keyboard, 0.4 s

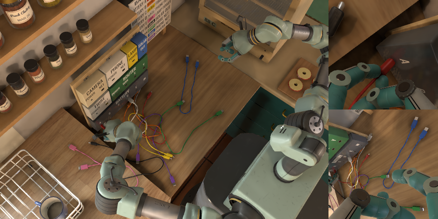R 254 1054 798, -63 76 16, 74 65 -19, 33, tips 0 28 102, 20 11 147, -20 11 147. L -219 1279 549, -50 76 42, -59 -65 48, 18, tips 0 -28 102, 10 -7 146, -8 -6 146. Base. Camera 1333, 2 89 45, 100 -2 0

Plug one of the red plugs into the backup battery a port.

R> x1 L> z7 thumb 0 0 1 index 12 -4 4 middle -15 -6 3
